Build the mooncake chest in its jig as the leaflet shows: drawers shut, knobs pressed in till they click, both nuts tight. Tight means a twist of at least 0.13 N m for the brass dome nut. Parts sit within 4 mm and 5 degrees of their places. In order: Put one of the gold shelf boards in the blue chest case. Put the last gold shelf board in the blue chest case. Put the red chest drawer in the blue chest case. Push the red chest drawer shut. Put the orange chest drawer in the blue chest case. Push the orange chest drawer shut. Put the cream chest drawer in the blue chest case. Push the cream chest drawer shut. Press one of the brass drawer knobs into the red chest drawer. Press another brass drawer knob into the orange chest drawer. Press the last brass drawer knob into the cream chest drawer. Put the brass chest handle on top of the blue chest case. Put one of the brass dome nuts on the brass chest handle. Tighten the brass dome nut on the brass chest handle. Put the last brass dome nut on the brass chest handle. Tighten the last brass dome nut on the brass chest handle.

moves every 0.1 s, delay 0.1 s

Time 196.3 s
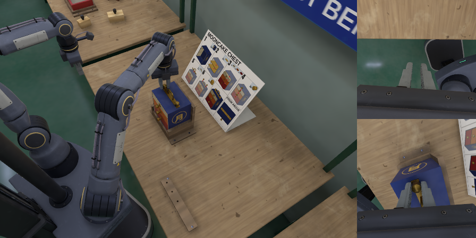C555 R487706436499600500600501505019e454644366 L397695448500600500543500410016e338630397

R500501499499557500500
R500501499499558499500
R501501499499559499500
R501501499499558499500e488505508
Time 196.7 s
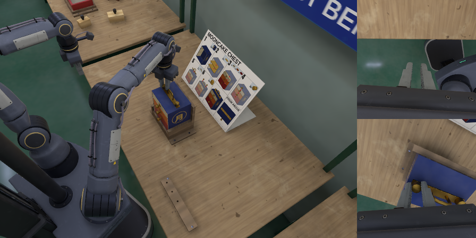C555 R487706436499600499573500431019e450645368 L397695448500600500543500410016e338630397

R501501499500559499500
R501501499500558499500
R501501499499558499500
R501501499499559499500e488508509
